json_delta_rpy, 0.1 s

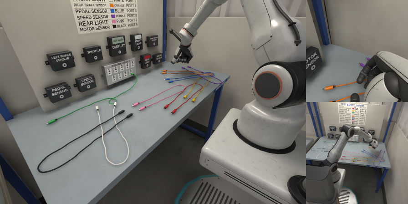R 691 -446 86, 46 10 -88, 5 -99 -9, 15, tips 24 40 155, 24 92 157, 9 61 105, -14 57 94, -30 56 84. Base. Camera 86 503 422, 57 -64 -52, -76 -65 -2

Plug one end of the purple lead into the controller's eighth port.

{"arm": {"position": {"x": -1.4, "y": -25.8, "z": -2.3}, "rotation": {"roll": -0.4, "pitch": -0.2, "yaw": 0.0}}}
